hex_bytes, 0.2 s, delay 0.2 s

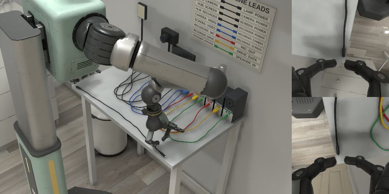R 86 1097 1125, 20 98 -8, 77 -10 63, 14, tips 0 -17 129, 23 103 129, 0 15 131, -23 101 130. L -301 1096 1558, -6 97 21, -72 11 -69, 14, tips 0 17 129, 23 -102 129, 0 -15 131, -23 -102 129. Base. Camera 1156, 1 61 79, 100 -2 0

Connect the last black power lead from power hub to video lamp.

8397F892A806805822E3080080080080080080080080080080080080084480192C7E87F37A6E43800800800800800800800800800800800800800800800
